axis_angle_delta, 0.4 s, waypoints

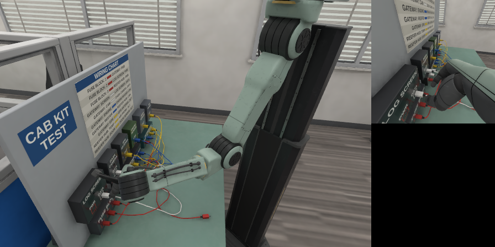R 590 -235 213, 35 -41 -84, -80 -60 -4, 14, tips 20 33 148, 21 80 150, 8 52 89, -13 48 80. Base. Camera 741 291 816, -58 -62 -53, -75 66 4

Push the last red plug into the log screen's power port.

position: -1.6 1.8 1.0; rotation: -0.30 0.67 -0.67 0.2; gripper: 1.5; thumb: 0.0 -0.1 0.1; index: 0.0 0.0 0.0; middle: 0.0 0.0 0.0; ring: 0.0 0.0 0.0
